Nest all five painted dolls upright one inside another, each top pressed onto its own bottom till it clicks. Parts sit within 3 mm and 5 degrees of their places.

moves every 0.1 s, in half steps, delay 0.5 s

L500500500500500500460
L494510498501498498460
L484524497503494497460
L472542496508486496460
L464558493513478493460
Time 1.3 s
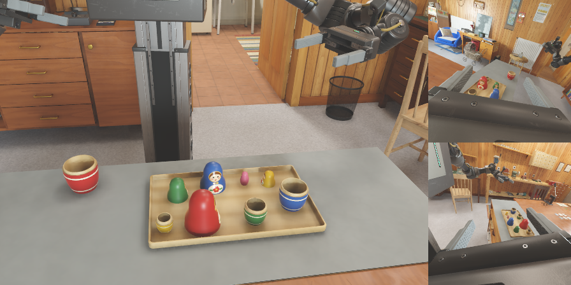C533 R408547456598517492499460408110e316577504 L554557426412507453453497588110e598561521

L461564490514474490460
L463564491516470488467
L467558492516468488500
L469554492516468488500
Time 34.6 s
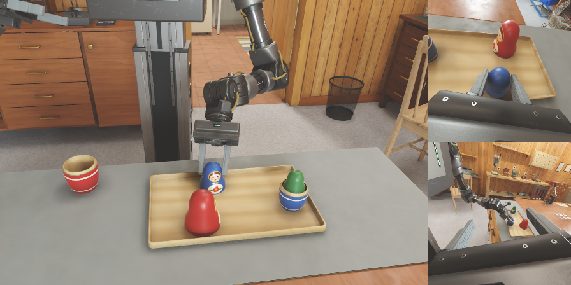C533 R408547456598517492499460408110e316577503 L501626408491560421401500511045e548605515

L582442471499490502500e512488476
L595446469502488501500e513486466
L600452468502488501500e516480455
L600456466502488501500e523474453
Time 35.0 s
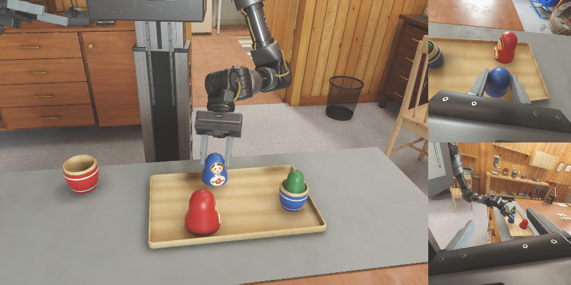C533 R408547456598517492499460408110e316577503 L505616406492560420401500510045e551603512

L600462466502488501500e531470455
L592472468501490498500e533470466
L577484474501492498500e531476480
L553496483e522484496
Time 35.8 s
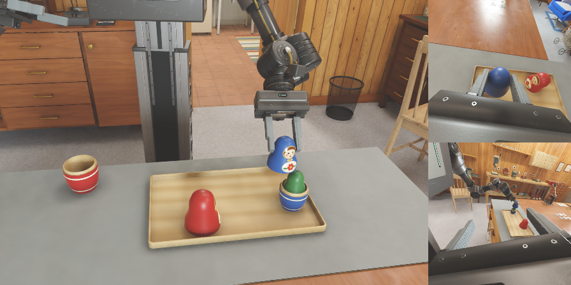C533 R408548456598517492499460408110e316577503 L540599394503560420400500496045e559595500

hold
hold
L500514500
L500530500
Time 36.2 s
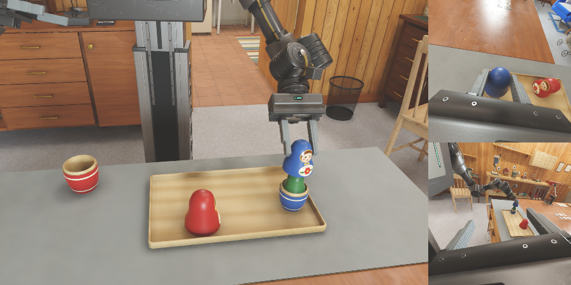C533 R408547456598517492499460408110e316577504 L547600392504560420400500494045e562593500

L499544502
L499546502
L499540502
L502530501e492510519
L502524501
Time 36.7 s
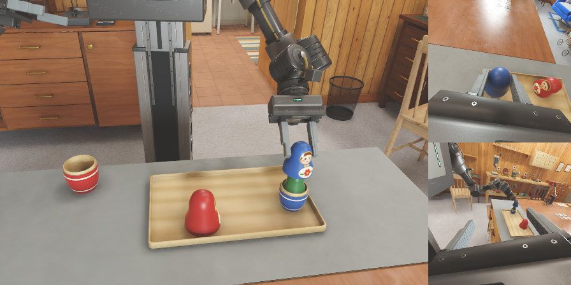C533 R408547456598517492499460408110e316577504 L547602392504561420400500495045e562593501

L500518500
L500516500
L499516502
L499518502
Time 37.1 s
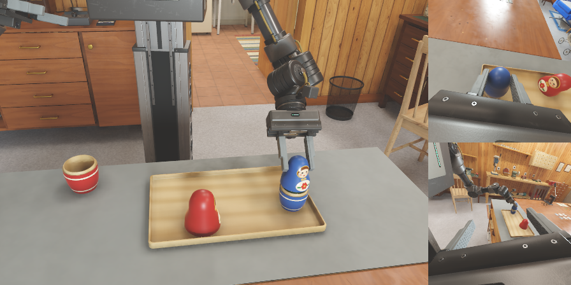C533 R408547456598517492499460408110e316577503 L547610392504560420400500495045e562596506

hold
hold
L500498500
L498480499
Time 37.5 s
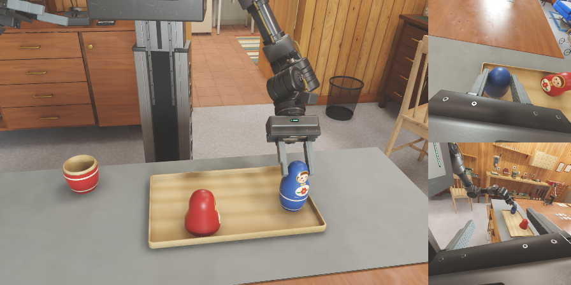C533 R407547457598517492499460408110e316576504 L547613392505560420400500494045e561597508

L490458499
L477446501500502500500e491496468
L448446507500506500500e477502466
L421456511500508500500e465506464
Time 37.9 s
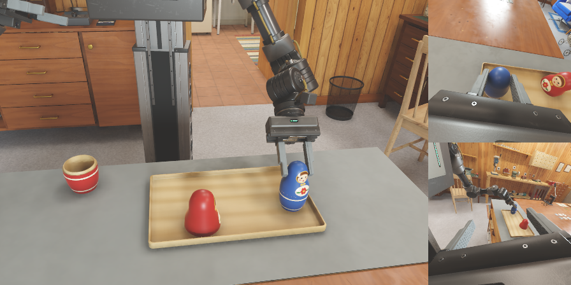C533 R407547457598517492499460408110e316577504 L547613392505559419400500494045e561597509

L404464512500510500500e457508462
L396472512500512500500e450510459
L391478512500516500500e443510459
L390482512500516500500e437508460
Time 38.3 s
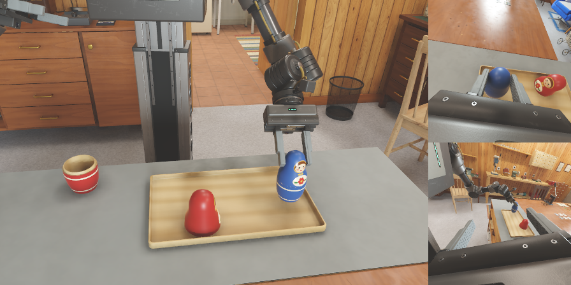C533 R408547456598517492499460408110e316577503 L543605393504560420400500495045e561596504

L390484512500518500500e433506458
L389486514500518500500e436500457
L389488514500518500500e462486455
L387488513502520501500e488474444
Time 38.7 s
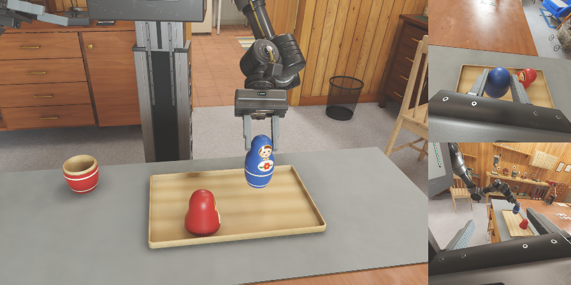C533 R408547456598517492499460408110e316577503 L521598395496560420400500505045e550598495

L390490512502520501500e502466440
L391494512502520501500e501462442
L391496514502520501500e494464444
L391494514500520500500e474476456
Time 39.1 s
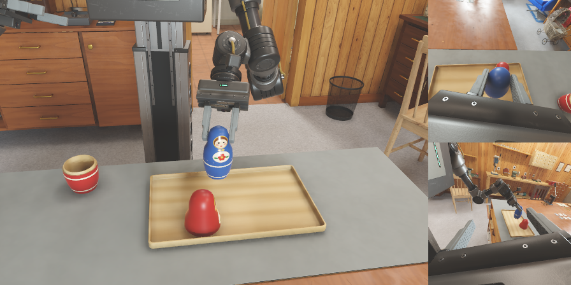C533 R408547456598517492499460408110e316577503 L497594398487560421401501517045e538598486

L391494514499520502500e454490471
L388496516499520502500e448494480
L390498516500518500500e452492479
L391498514500516500500
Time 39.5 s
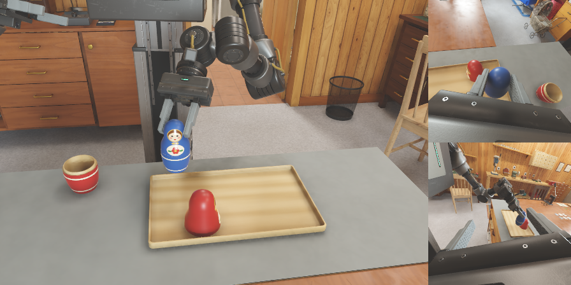C533 R408547456598517492499460408110e316577504 L477593400477560423404501529045e537592477

L391500514499514502500
L395502514499512502500
L408504513500510500500
L423506512500508500500
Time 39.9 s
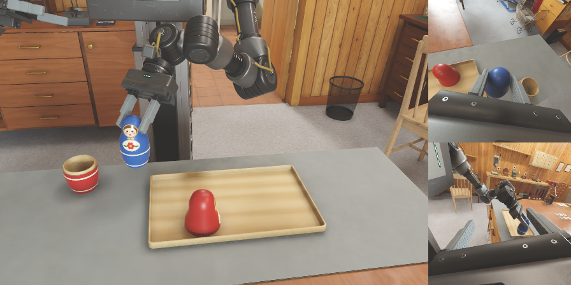C533 R408547456598517492499460408110e316577503 L452592403466560428410501543045e527589469

L448508507
L470510503499502502500
L487508502
hold
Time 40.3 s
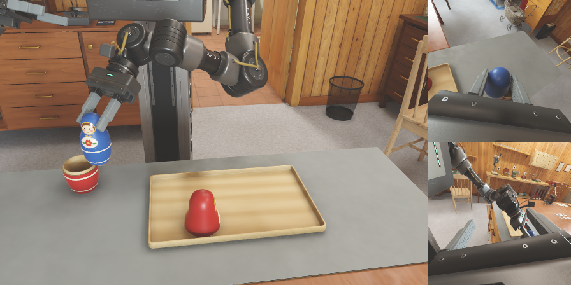C533 R408547456598517492499460408110e316577503 L432593406460560431413500550045e521585464

hold
hold
hold
L500510500
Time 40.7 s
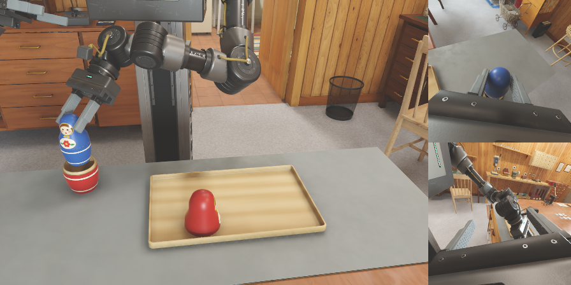C533 R407547456598517492499460408110e316577503 L422595407458560432415500552045e516580459

L500522500
L502532501
L502536501e518494497
L500540500
L499544502
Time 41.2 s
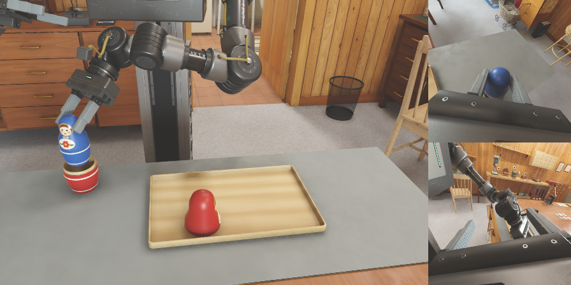C533 R408547456598517492499460408110e316577503 L422595407458560432415500552045e516579458

L502544501
L502542501
L502534501
L499522502
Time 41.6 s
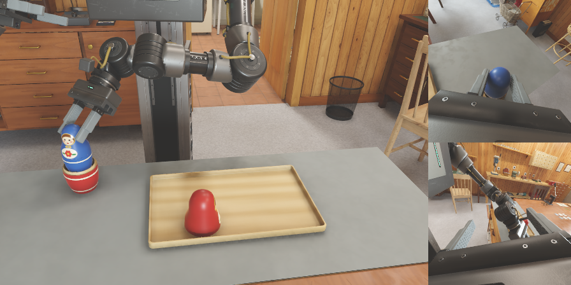C533 R408547456598517492499460408110e316577503 L422603407458560432415500552045e520578457

L499510502
hold
hold
L500500500500500500513
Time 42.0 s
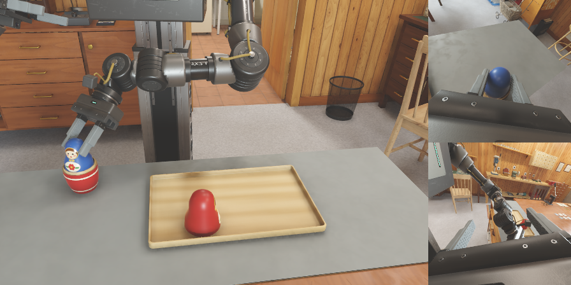C533 R408547456598517492499460408110e316577503 L422612407458560432415500552045e521576456

hold
hold
hold
hold
hold
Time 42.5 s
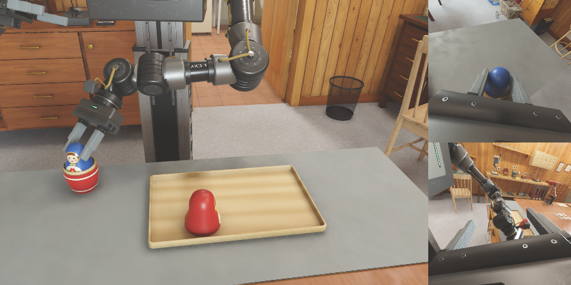C533 R408547456598517492499460408110e316577503 L422613407458560432415500552045e521576456

L506486508500500500518
L514468515
L531450520500498500500
L550440522500496500500
L574444510500494500500
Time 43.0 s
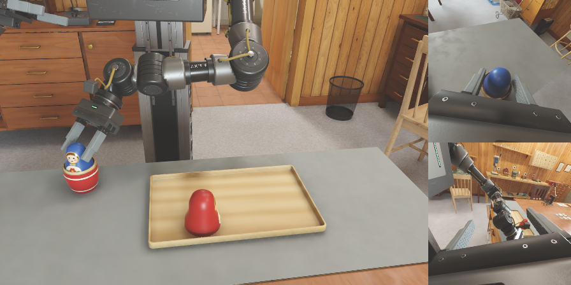C533 R408547456598517492499460408110e316577503 L422613407458560432415500552058e521576456

L591456497500492500500e542544548
L602474481500490500500e549534544
L603488473498488499500e557516532
L605496465498488499500
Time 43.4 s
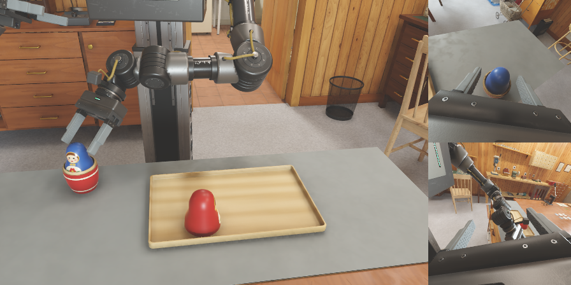C533 R407547456598517492499460408110e316577503 L425607410458560431415500552076e524577457

L604504463497488501500
L602510460499488502500
L598514459500488500500
L597518457498488499500
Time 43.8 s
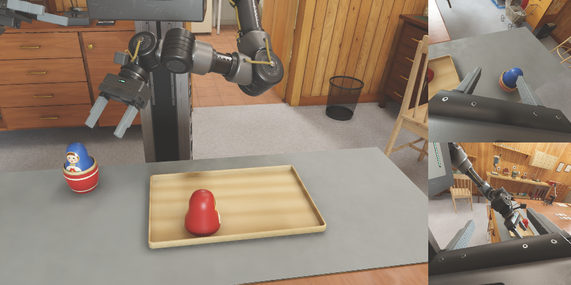C533 R408547456598517492499460408110e316577504 L442598410462560429412500548076e533584466

L595522456498490499500
L591526455497490501500
L588526454497492501500
L575528460500494500500e533492523
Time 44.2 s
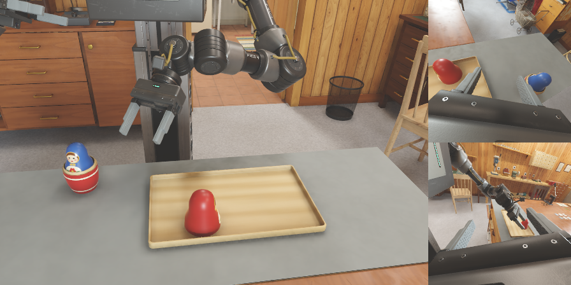C533 R408547456598517492499460408110e316577503 L466599401468559425408500539076e553581471

L561524466500496500500
L541520475500496500500
L527514481
L511508491
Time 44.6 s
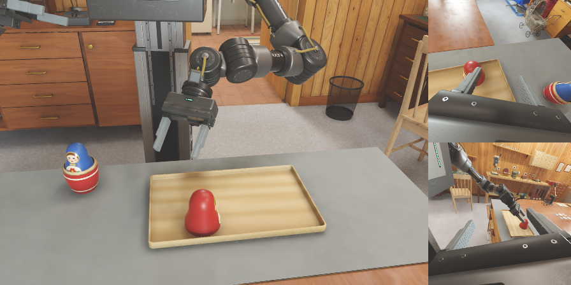C533 R408547456598517492499460408110e316577503 L483603393473558423405500533076e563578475

hold
hold
hold
hold
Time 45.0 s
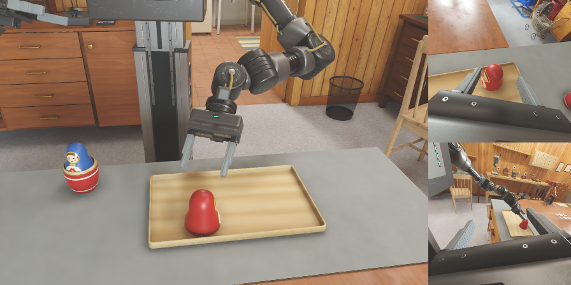C533 R408547456598517492499460408110e316577504 L497608386476558422404500529076e568576479

L495512494
L494524486
L492538479
L493544475
L491546476
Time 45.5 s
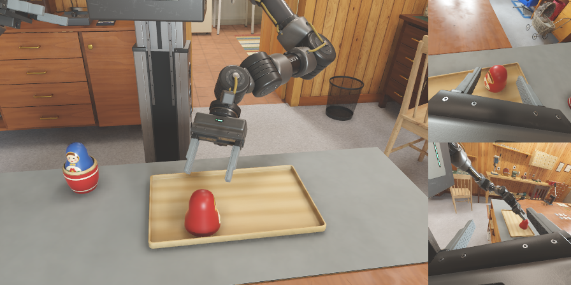C533 R408547456598517492499460408110e316577504 L498609385476558422404500529076e568576479

L493540477498500499500
L495532484
L497522489
hold
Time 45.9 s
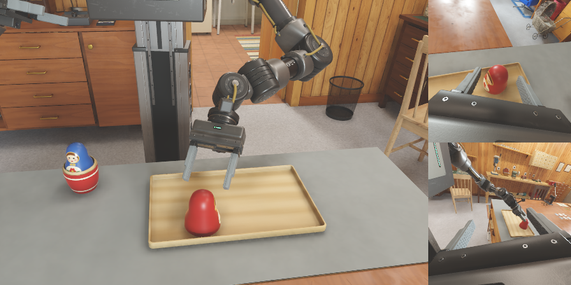C533 R408547456598517492499460408110e316577503 L497614382476558422404500529076e566578478

hold
L500500500
L500500500500500500469
L500500500
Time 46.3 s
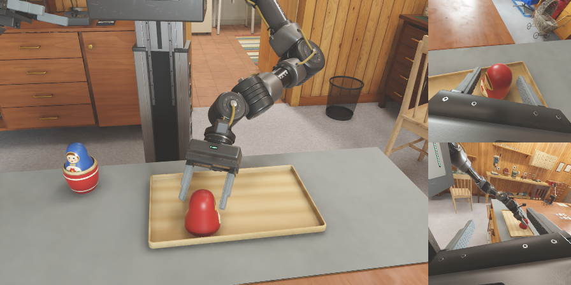C533 R408547456598517492499460408110e316577503 L495622377476557422404500529076e561580477

hold
hold
hold
hold
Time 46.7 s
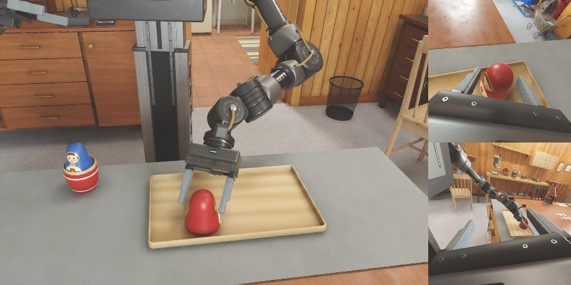C533 R408547456598517492499460408110e316577503 L495623377476557422404500529076e560581477

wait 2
L500482500
L497464501
L486450506500502500500
L467444513500504500500
L440442523500506500500
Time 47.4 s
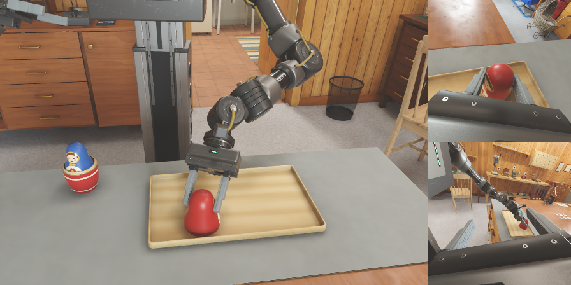C533 R408547456598517492499460408110e316577504 L495623377476557422404500529055e560581477

L420446534500510500500
L409450537500512500500
L407454538502514501500
L403456541502516501500e449508474
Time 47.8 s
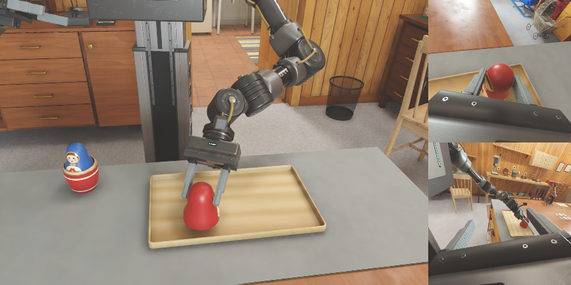C533 R408547456598517492499460408110e316577504 L494618377476557422404500529055e561579476

L404458539500516500500
L402462541500516500500
L402466541500516500500
L401468543500516500500
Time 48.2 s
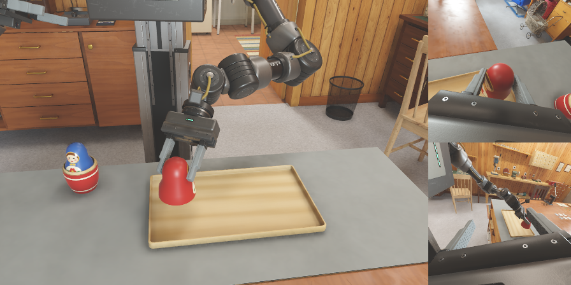C533 R408547456598517492499460408110e316577504 L477605384470557424407500536055e554578470

L401470543500516500500
L402472541500514500500
L404476539500512500500e419504485
L413486538502510501500
